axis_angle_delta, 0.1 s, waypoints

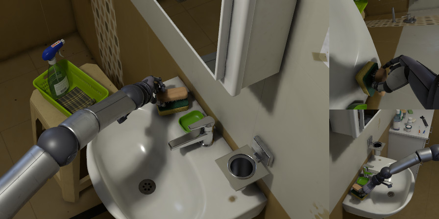R 689 139 903, 59 -17 -79, 27 96 0, 31, tips 13 10 105, 12 70 106, 5 37 56, -10 42 89. Camera 264 -722 2161, 27 52 -81, 88 -47 -2

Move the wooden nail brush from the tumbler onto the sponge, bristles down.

position: 0.0 0.0 0.1; gripper: 3.6; thumb: 0.0 -0.4 0.0; index: 0.0 0.2 0.0; middle: 0.0 0.0 0.5; ring: 0.2 -1.0 -2.8
